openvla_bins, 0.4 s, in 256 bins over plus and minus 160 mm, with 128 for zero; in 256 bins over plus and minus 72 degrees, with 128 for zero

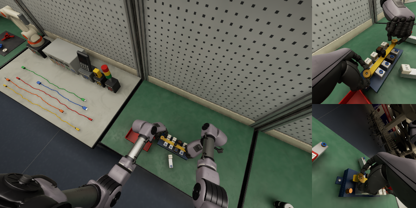R 205 294 856, -22 28 94, -77 54 -34, 15, tips 14 25 124, 22 67 125, 5 43 67, -12 41 59, -27 37 54. L 38 214 897, 13 69 72, -82 48 -31, 16, tips 13 -25 124, 22 -68 125, 5 -44 65, -12 -41 58, -27 -39 53. Base. Camera 1806, 0 -44 -90

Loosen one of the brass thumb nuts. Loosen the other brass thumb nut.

129 127 129 109 170 192 43 128 128 128 128 129 128 128 128 132 128 128 132 128 128 131 130 127 127 150 163 196 46 129 128 128 128 127 128 128 128 132 128 129 132 128 129 131 128 128 128
